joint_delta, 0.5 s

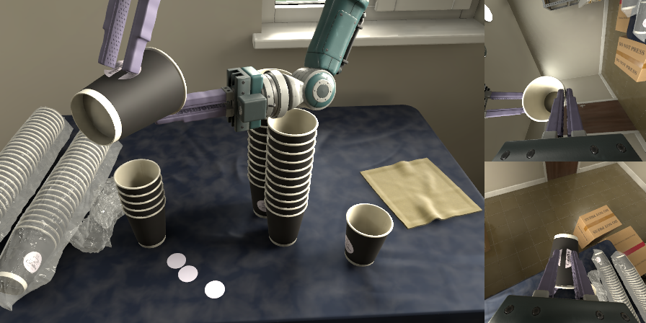R joints 90 -8 -100 82 -119 99 120, 395 6 1250, 49 -30 -81, -51 -86 1, 22. L joints 43 34 -105 58 -145 -62 -75, 350 34 1154, 34 -94 6, 10 -3 -99, 5. Torso joints 861. Camera 809 120 1433, -78 3 -63, 5 100 -1

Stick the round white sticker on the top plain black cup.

R493499496496499494500499 L501498503500502498499495
